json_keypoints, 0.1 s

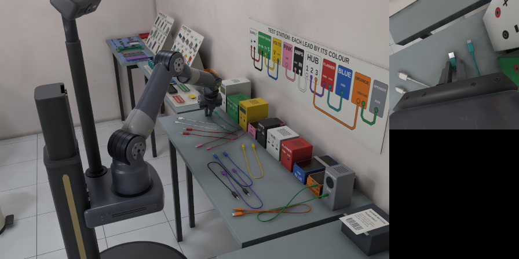R 533 417 815, 4 42 -91, 99 -10 0, 13. Base. Camera -89 -1303 1638, 27 85 -45, 95 -32 -4
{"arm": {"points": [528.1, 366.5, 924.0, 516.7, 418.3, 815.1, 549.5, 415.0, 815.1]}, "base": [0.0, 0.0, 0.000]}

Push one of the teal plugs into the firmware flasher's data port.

{"arm": {"points": [528.3, 366.6, 925.3, 523.5, 417.3, 816.2, 543.4, 415.3, 816.2]}, "base": [0.2, 0.0, 0.001]}
